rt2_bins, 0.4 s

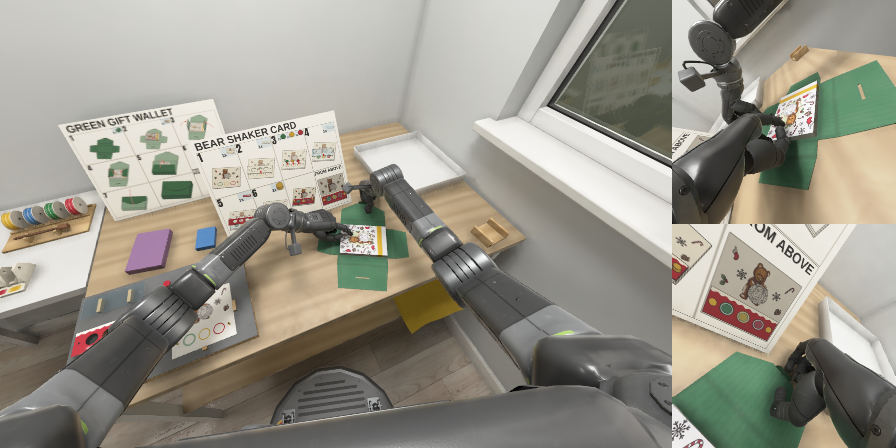R 647 -179 799, -4 -1 -100, 100 8 -4, 15, tips 18 26 107, 17 68 108, 6 44 74, -10 40 66, -21 39 59. L 513 -45 804, 7 -24 -97, -28 93 -25, 0, tips 32 -78 95, 29 -110 121, 5 -40 64, -10 -37 58, -22 -37 54. Base. Head -7 50. Camera 73 -9 1429, 62 -7 -78, -12 -99 0

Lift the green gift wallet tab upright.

0 122 129 123 128 141 128 216 128 128 128 128 128 128 128 128 128 128 128 128 128 128 128 128 128 128 128 128 128 255 128 128 128 128 127 128 128 128 128 128 128 128 128 128 128 128 128 128 128 128
